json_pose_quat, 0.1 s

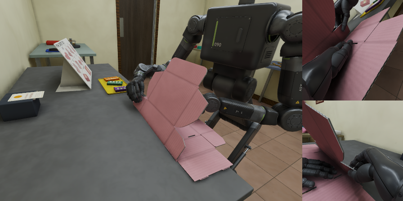R 423 -161 829, 14 68 -72, 82 33 47, 0, tips 14 40 124, 20 54 125, 2 50 124, -12 47 121, -27 50 109. L 336 -45 731, 28 -25 -93, -69 62 -38, 30, tips 55 -104 74, 26 -144 96, 5 -154 101, -19 -145 95, -40 -123 85. Base. Camera 764 412 1143, -52 -74 -43, -83 56 5
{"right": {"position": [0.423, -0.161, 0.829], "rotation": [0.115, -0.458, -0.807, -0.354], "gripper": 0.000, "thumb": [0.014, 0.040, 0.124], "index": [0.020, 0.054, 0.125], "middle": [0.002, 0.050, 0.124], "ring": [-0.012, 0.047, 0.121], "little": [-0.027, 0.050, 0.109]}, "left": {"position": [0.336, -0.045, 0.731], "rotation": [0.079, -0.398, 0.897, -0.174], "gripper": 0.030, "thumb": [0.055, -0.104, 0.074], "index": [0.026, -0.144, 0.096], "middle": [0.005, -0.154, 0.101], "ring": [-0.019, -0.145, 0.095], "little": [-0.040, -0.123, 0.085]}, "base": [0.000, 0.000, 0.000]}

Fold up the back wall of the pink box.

{"right": {"position": [0.433, -0.161, 0.832], "rotation": [0.198, -0.515, -0.769, -0.324], "thumb": [0.018, 0.075, 0.104], "index": [0.019, 0.033, 0.114], "middle": [0.005, 0.038, 0.118], "ring": [-0.011, 0.045, 0.120], "little": [-0.028, 0.051, 0.109]}, "left": {"position": [0.335, -0.043, 0.720], "rotation": [0.063, -0.403, 0.902, -0.143], "gripper": 0.016, "index": [0.026, -0.141, 0.099], "middle": [0.002, -0.141, 0.115], "ring": [-0.018, -0.144, 0.096], "little": [-0.041, -0.123, 0.085]}}
